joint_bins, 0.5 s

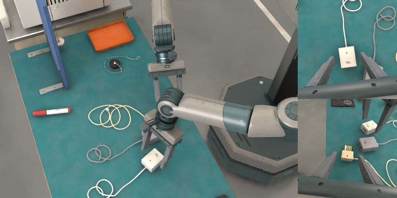R joints 70 24 -86 93 -102 42 -10, 650 92 47, 18 68 -71, 97 -25 0, 66. L joints 82 31 -93 74 -108 76 -112, 780 247 46, 23 9 -97, 37 -93 0, 80. Torso joints 686. Camera 1038 789 1254, -23 -52 -82, -92 39 1

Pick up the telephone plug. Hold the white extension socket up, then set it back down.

125 122 127 120 126 126 126 131 124 126 127 121 126 123 125 159 128
